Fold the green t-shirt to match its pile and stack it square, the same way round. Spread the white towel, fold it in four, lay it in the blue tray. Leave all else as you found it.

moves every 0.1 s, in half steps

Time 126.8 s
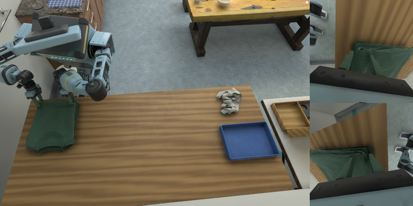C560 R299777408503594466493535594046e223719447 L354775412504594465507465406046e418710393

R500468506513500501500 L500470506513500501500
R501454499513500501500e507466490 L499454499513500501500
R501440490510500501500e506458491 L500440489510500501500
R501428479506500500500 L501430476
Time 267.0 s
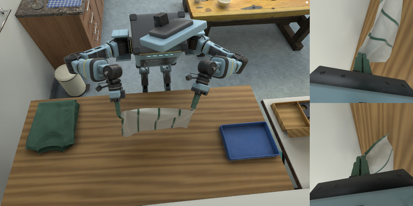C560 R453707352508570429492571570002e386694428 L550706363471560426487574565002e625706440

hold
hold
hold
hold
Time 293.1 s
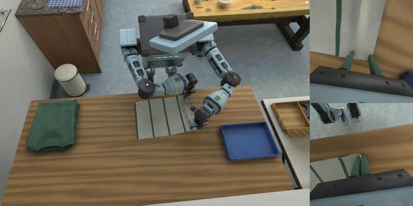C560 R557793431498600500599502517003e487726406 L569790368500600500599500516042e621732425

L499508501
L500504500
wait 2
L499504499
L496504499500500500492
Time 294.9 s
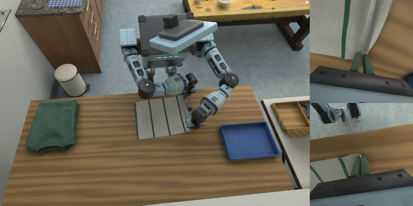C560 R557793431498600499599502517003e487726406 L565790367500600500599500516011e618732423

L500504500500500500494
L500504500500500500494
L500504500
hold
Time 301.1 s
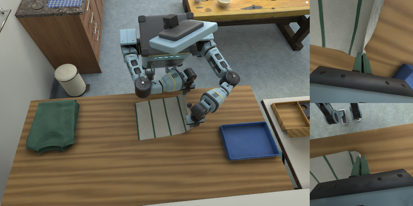C560 R554779430500600500599500516003e481718403 L562777367500600499599500516003e616725421

R469458495 L472458495496500499500
R467460493 L470460493494500500500e480474489
R465462493 L469462492
R463464492 L465464493496500499500
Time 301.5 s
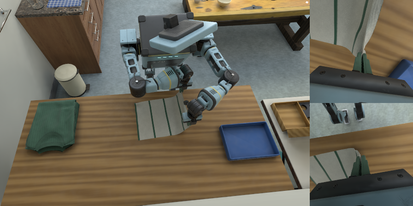C560 R547769429500600500599500516003e474713401 L555768366501600495599500517003e612720419

R460468492 L463468495496500499500
R457470492500498500500 L463470492494500500500
R457472492 L462472491
R459474491e460482498 L462476493497498500500
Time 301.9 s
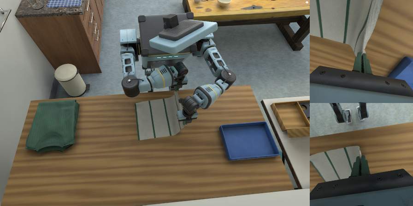C560 R538762427500600500599500517003e465710400 L547760364501600492599500517003e605717416

R467482493e467482499 L469484495496498499500
R479490496 L482490496
R490496499 L493494499499500501500
L499500499
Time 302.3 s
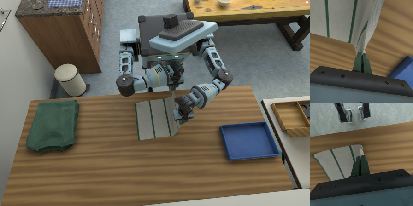C560 R532758426500600500599500517003e459707399 L541757363501599490598501517003e601715415

hold
hold
hold
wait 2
B500498500
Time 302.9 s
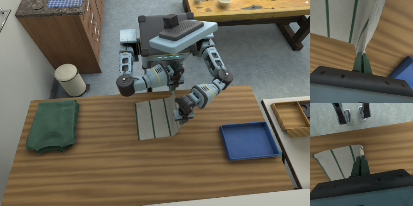C560 R532758426500600500599500517003e459707399 L541757363501599490598501517003e601715415

B501494500
B501487500
B502480500
B502474501
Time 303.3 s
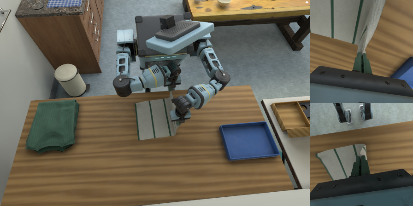C560 R527758425500600500599500517003e454707398 L537757362501599490598501518003e596715414

B503471501
B503468501
L500500500 B503467500
B503468500
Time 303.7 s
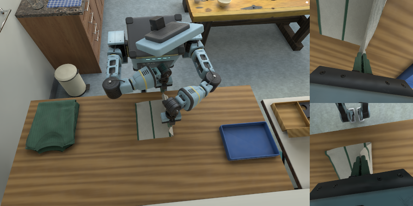C560 R511758422500600500598500517003e441707395 L521757359501599490598501518003e582715412

B503470501
B502473501
B502478500
B502484500
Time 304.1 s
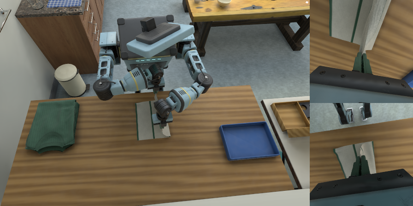C560 R500758419500600500598500517003e429707393 L510757356501599490598501518003e570715409

B501490500
hold
hold
hold
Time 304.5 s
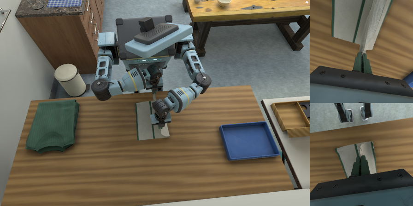C560 R499758419500600500598500517003e427707392 L509757356501599490598501518003e568715409

hold
hold
hold
hold
hold
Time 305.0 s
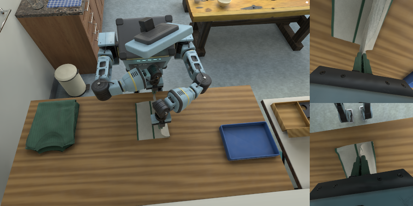C560 R499758419500600500598500517003e427707392 L509757356501599490598501518003e568715409

hold
R493504499 L493504499
R484508499 L483508497499502499500
R475514497500502497500 L472512495497502497500
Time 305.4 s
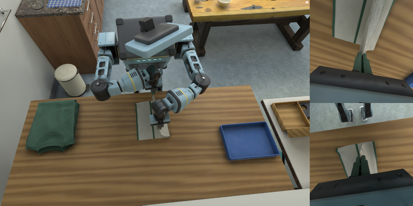C560 R497760419500600500598500517003e425708392 L506758356502599489599500517003e566715408

R467518496 L465516493497502497500
R465522493500502497500 L463522492499502496500
R467524493500502497500 L465524493499502496500
R467524496500502497500 L466524495497502497500
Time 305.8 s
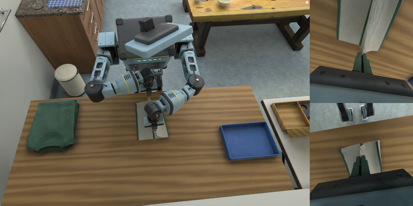C560 R489765418503600500599497516003e416712392 L498763354504599488599498516003e558717407

R467526496500502497500 L467526493496502499500
R470530493 L469528495496502499500
R472532495501502499500 L469530495497502497500
R473532496500502497500 L472532495496502499500
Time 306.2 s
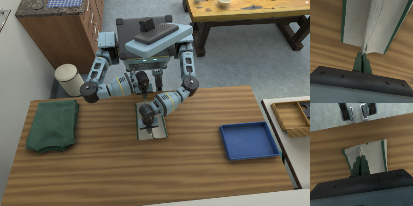C560 R482771417504600501599495514003e407716393 L491770353506599485599496514003e551720406

R473534496 L473534496496502499500
R476534496500502497500 L474534495496502499500
R477536495 L477534495496502499500
R477536495501500499500 L477536495496502499500e476510502
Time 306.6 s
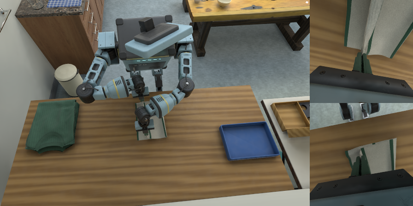C560 R477779416506600501599494513003e400721395 L486777352507598482599496513003e545724407

R479536496500500497500 L479536496496500499500
R480538497500500497500e470514510 L480534497
R482538499500500497500 L482534499499500499500
R487528499 L486526497
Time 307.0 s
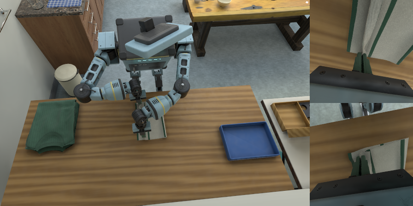C560 R473787415508600501599492513003e394726398 L481785351508598481599495513003e540727407

R493516499 L491516497497500500500
R497508500 L497508500
hold
hold
hold
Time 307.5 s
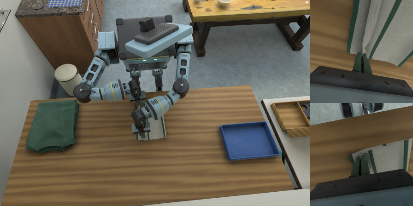C560 R472789415508600501599492513003e393727398 L481786351508598479599495513003e539728408

R504490501 L504492499501500501500
R510480501 L508480500
R517468503500500503500 L514468503503500500500
R523460505501500504500 L520460505504500501500
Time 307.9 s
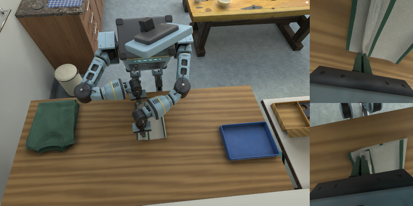C560 R474785415507600501599493513003e395725397 L483782351507598481599495513003e541726407

R526456505501500504500 L526458505504500501500
R527458507499500504500 L527458504504500501500
R528458505499500504500 L527458504504500501500e530474498
R530460507 L528462505504500501500
